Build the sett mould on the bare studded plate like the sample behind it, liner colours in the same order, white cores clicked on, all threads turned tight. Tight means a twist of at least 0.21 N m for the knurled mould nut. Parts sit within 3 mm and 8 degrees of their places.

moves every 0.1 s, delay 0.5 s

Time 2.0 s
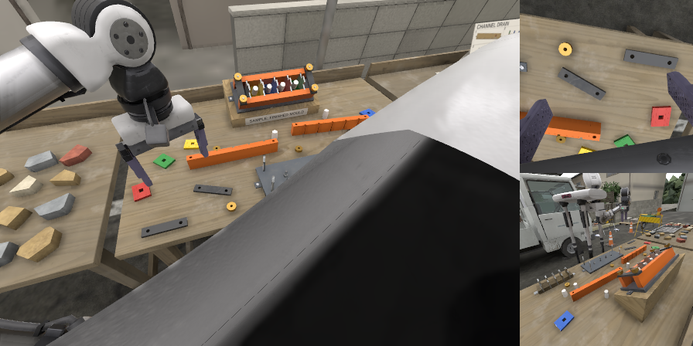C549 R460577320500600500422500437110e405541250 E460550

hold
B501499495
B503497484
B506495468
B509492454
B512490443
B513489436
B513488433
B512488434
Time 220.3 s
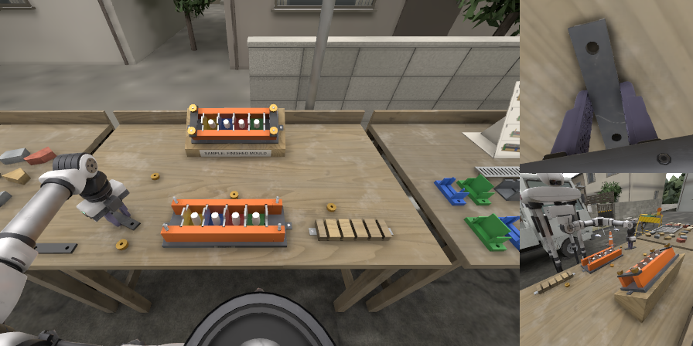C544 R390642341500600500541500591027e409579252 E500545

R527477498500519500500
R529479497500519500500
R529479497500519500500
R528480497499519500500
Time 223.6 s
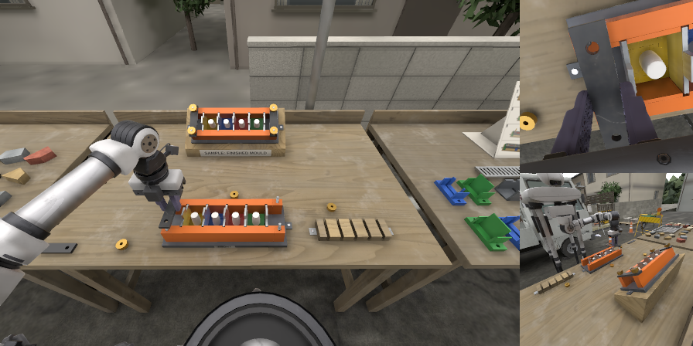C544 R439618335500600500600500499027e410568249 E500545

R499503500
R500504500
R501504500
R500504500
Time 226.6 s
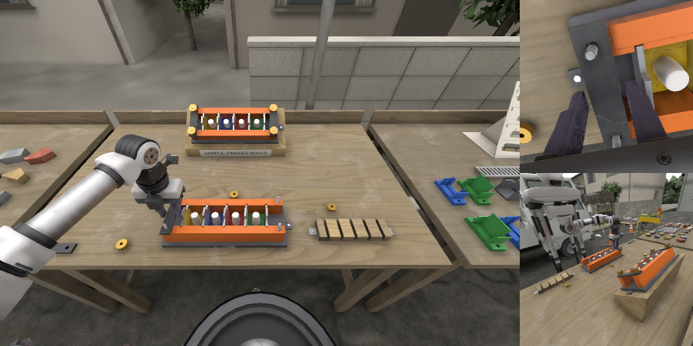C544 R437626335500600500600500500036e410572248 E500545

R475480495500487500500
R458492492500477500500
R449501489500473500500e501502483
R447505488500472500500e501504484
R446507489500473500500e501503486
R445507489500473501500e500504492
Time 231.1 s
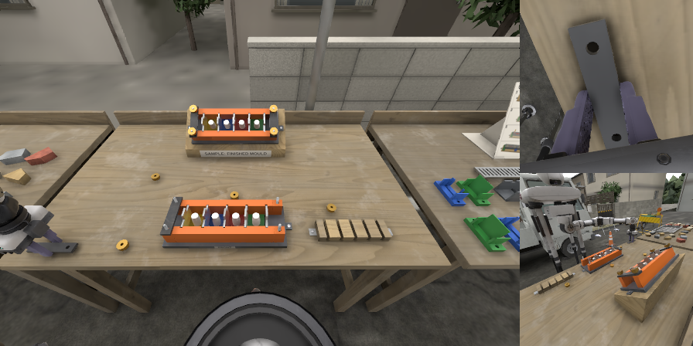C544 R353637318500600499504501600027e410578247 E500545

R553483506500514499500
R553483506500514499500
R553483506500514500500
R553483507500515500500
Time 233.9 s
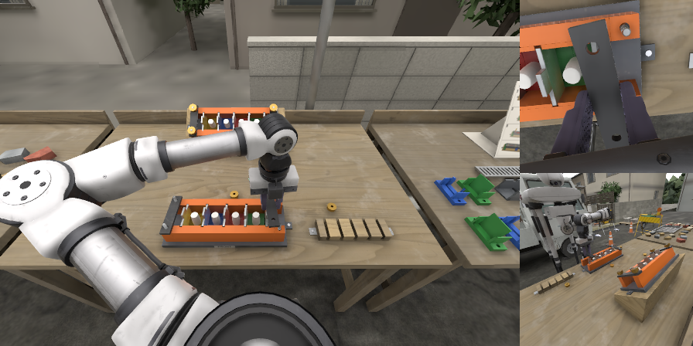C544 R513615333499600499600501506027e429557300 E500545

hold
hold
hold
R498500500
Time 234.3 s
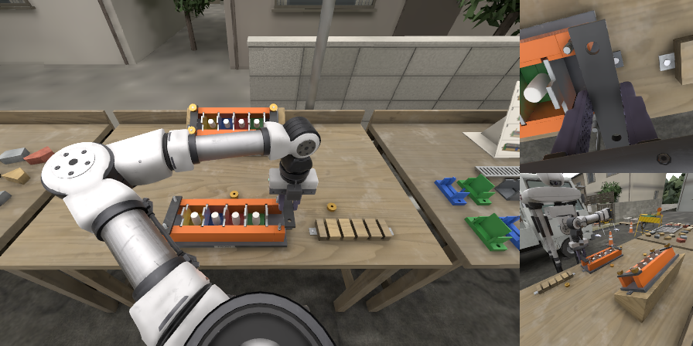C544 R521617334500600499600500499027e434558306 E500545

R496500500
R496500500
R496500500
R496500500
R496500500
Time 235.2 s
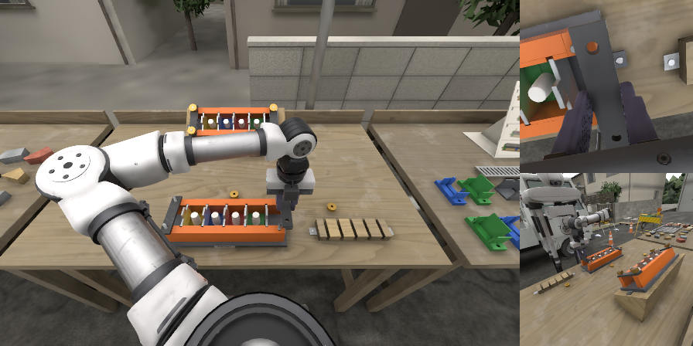C544 R518617334500600499600500499027e432558305 E500545

R496500500
R496500500
R496500500
R497501500
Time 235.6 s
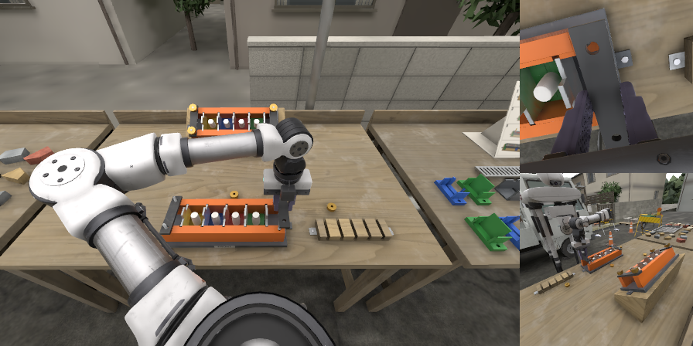C544 R517618334500600499600500499027e431559303 E500545

R498502499
R499504499
R500505500
R500505500
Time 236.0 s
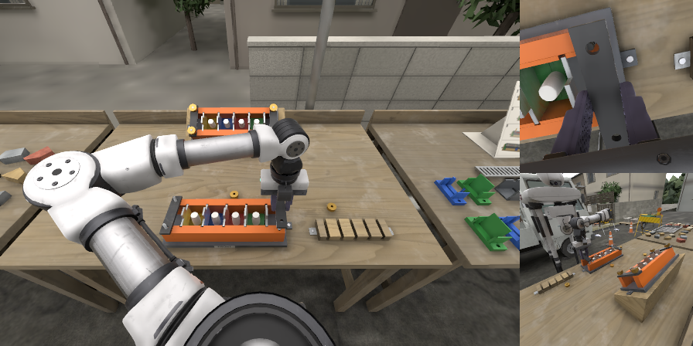C544 R515618334500600499600500499027e430559302 E500545

R500504500
R500504500e500507502
R500505500e501505502
R500505500e500503501
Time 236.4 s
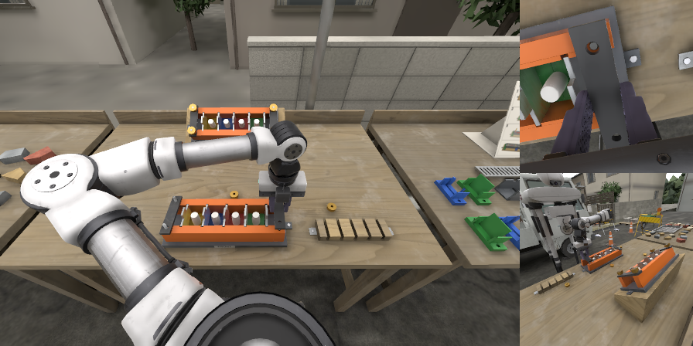C544 R514620334500600499600500499027e429560302 E500545

R500504500
R500504500
R500505500
R500505500
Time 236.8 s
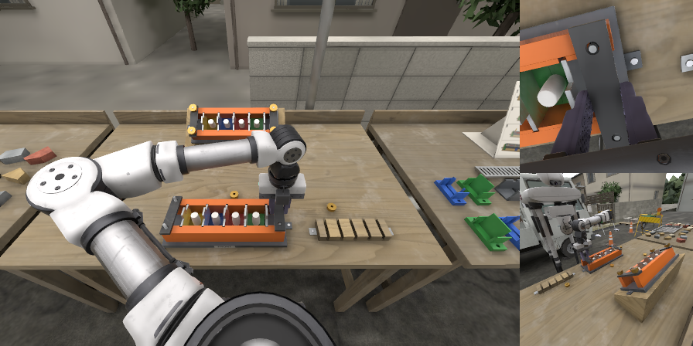C544 R514622334500600499600500499027e429562302 E500545

R500505500
R501504500
R501502500
R500502500
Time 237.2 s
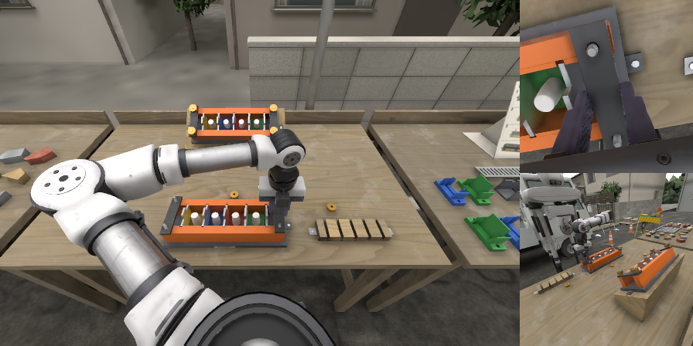C544 R514625334500600499600500499027e429563302 E500545

hold
R500500500
hold
hold
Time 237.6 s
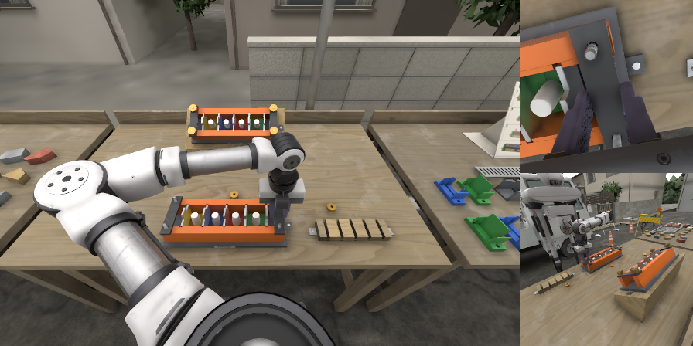C544 R514626334500600499600500499027e429564303 E500545

hold
hold
hold
R500500500500500500510
R500500500500500500509
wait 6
R499488501
R496476504500500500509
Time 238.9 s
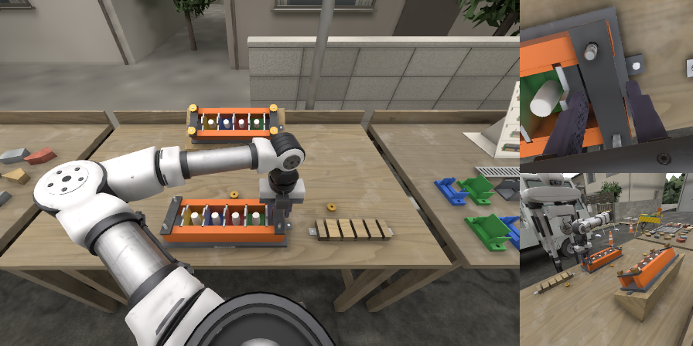C544 R514626334500600499600500499036e429564303 E500545

R484475513500501500500
R472482524500503500500
R465494531500504500500
R463504533500504500500
R463512533500504500500
R463517532501504500500
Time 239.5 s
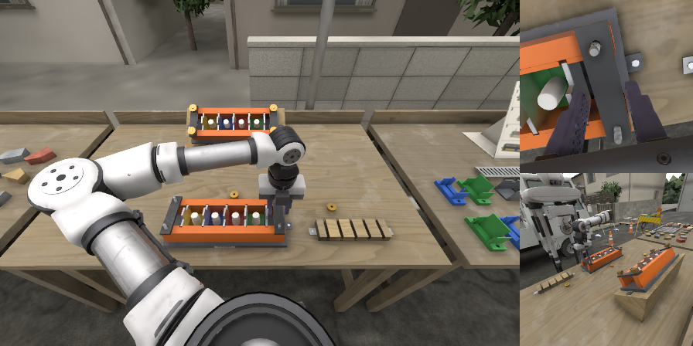C544 R513620335500600499600500499036e428561300 E500545

R465519531501504500500
R467518530501503500500
R473516525500503500500
R479512518
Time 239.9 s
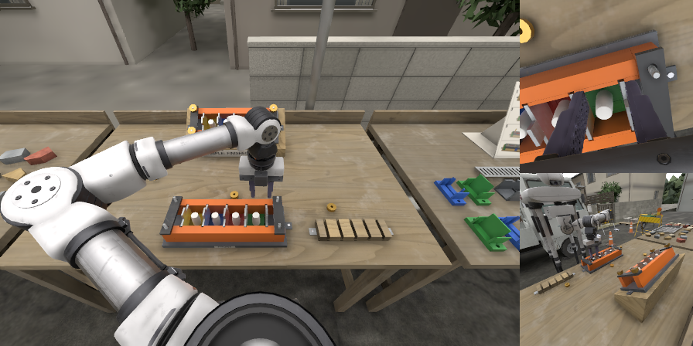C544 R498618349500600499600500493037e424564295 E500545

R489506510501501501500
R496502503
hold
R500500500500500500500
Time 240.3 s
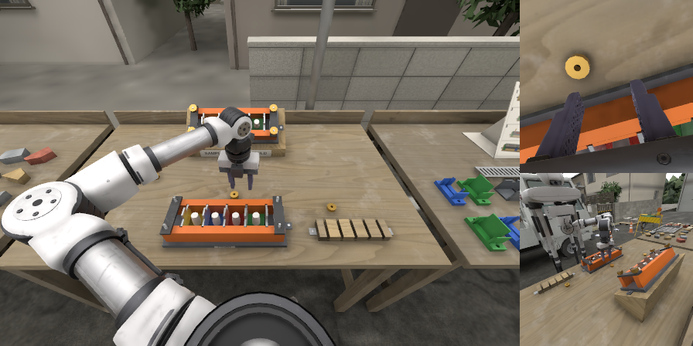C544 R483626362501600500599499488045e423569294 E500545

hold
R500502499
R500510496500501500500e498509498
R500519494500503500500
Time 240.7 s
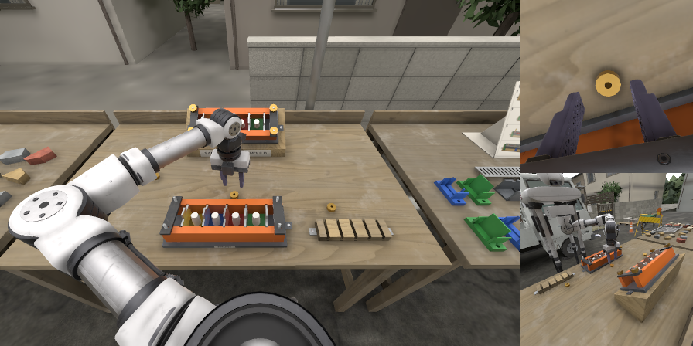C544 R479628366500600500599500486045e423570294 E500545

R501524495
R501523497
R500519498
R500514499
R500508500
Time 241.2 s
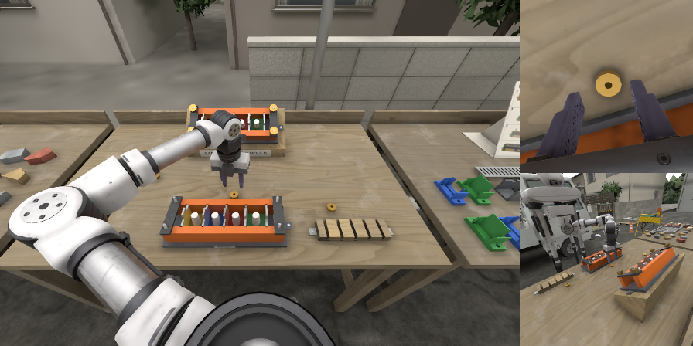C544 R479631365500600500599500485045e422573294 E500545

hold
hold
R500499500500501500479
hold
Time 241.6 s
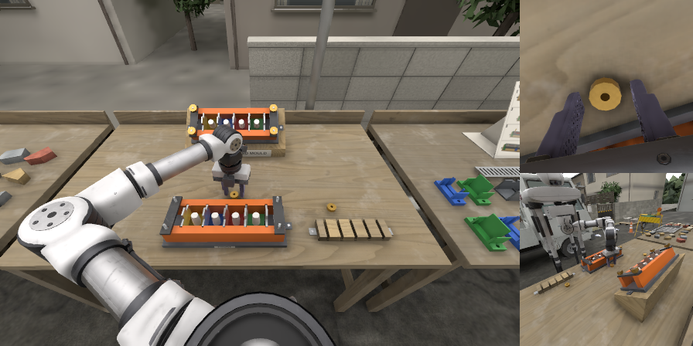C544 R479640364500600500599500483045e422577293 E500545

R500500500500500500500
hold
hold
hold
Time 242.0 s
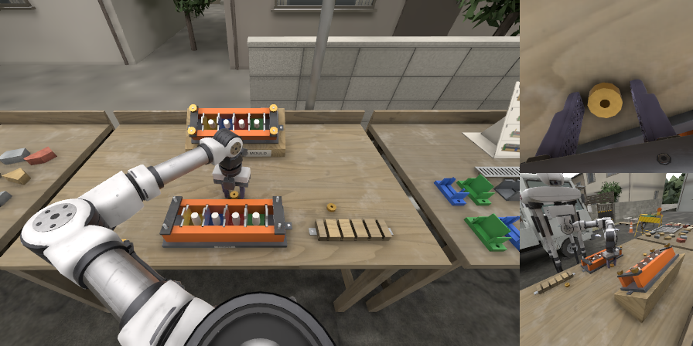C544 R479641364500600500599500483045e422577293 E500545

hold
R500500500500500500494
hold
hold
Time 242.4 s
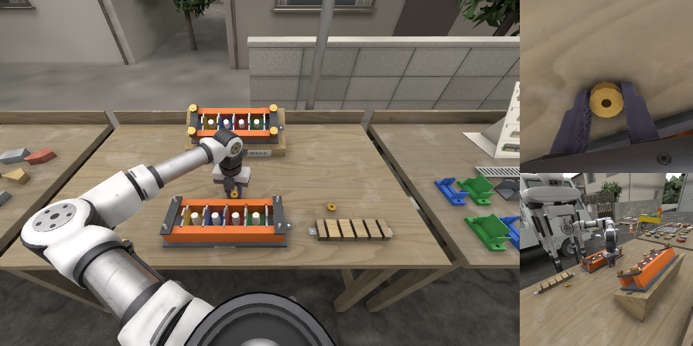C544 R479641364500600500599500483029e422577293 E500545

R501488499
R504474497
R512464493
R521461488500501500500
R528464483
R534470479499501500500
R538477476
R540482474500501500500
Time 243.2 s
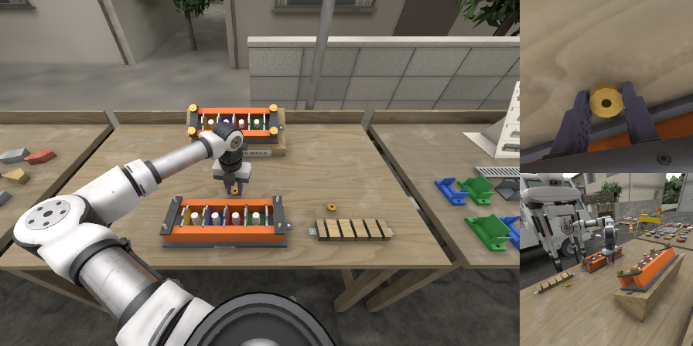C544 R481632362500600501599500483029e422572293 E500545

R540488475
R538494477e513496517
R530501482499501499500
R520507487
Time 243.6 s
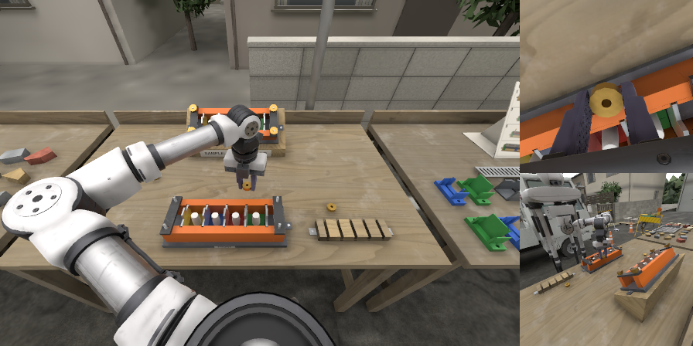C544 R496619353500600500598500481029e425564296 E500545

R510506493
hold
hold
hold
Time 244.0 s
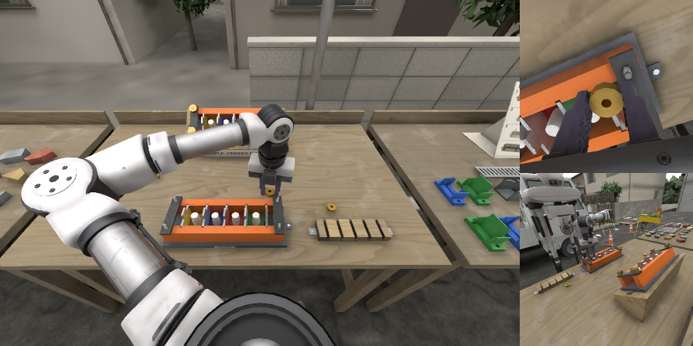C544 R511616343500600500598500480029e430561303 E500545

R500500501
R500501503
R501501504
R501501504
R501501504
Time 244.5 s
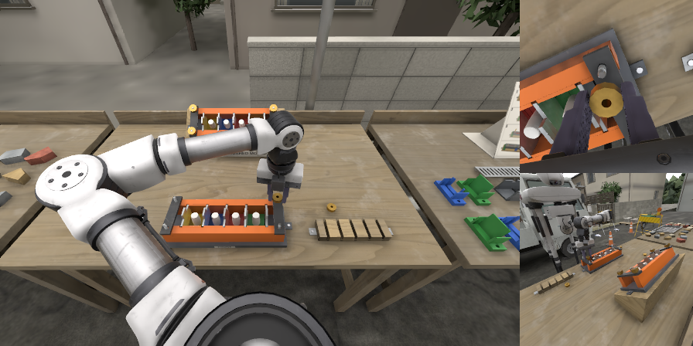C544 R514617341500600500598500480029e431562304 E500545

R501501504
R501501504
R500501503
R500501503
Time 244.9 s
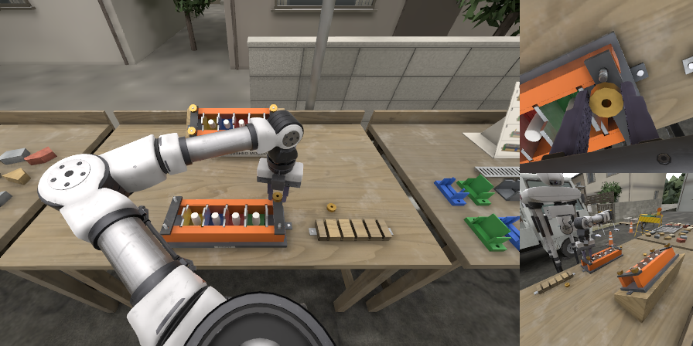C544 R514618343500600500598500480029e431562305 E500545

R500501504
R501502503
R501503501
R500504500
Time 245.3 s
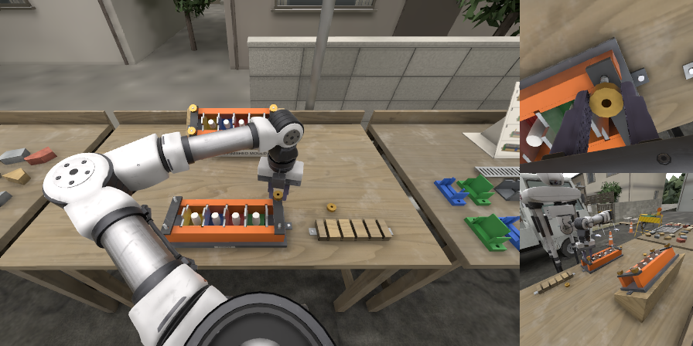C544 R514618344500600500598500480029e432562305 E500545

R500505500
R500505500
R500505500
R500505500
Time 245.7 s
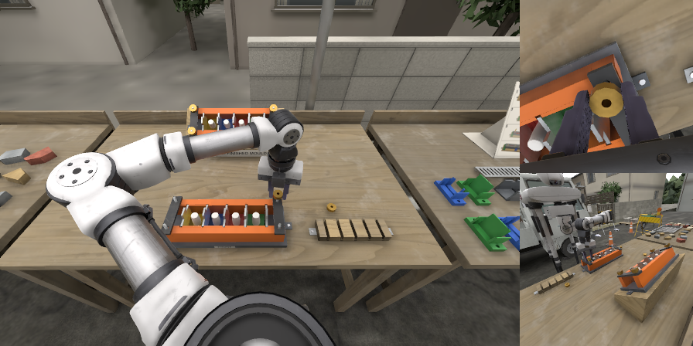C544 R515619346500600500598500480029e432563306 E500545

R500505500
R500504500
hold
hold
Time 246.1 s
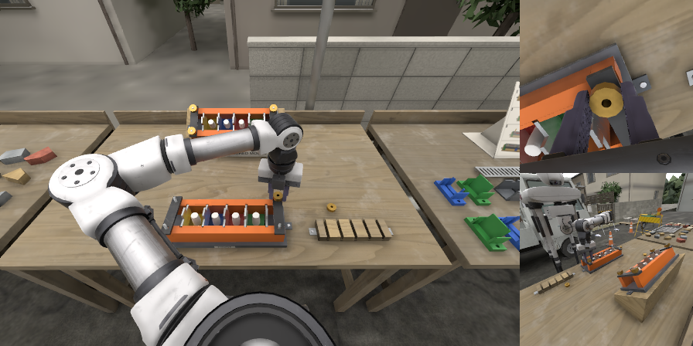C544 R515622346500600500598500480029e432564306 E500545

R500503500500522500500
R500503500500544500500
R500503500500552500500
R500503500500553500500
R500503500500553500500e500513502
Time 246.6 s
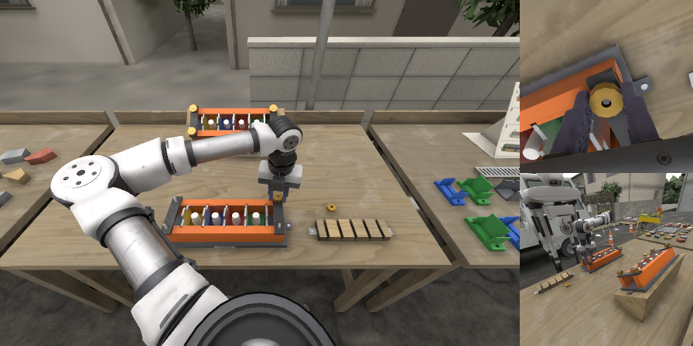C544 R514623346500600500598500480029e432564307 E500545

R501503500500553500500
R501502500500553500500
R501502500500553500500
R501502500500553500500
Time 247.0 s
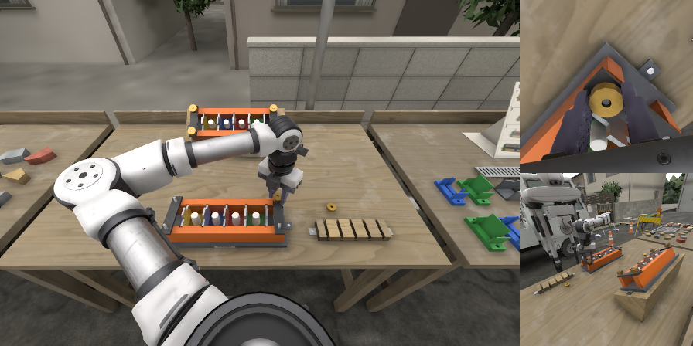C544 R514622346500600500569500428029e432567307 E500545

R501502500499554500500
R501502500499554500500e501510502
R501502500500553499500
R501502500499553499500
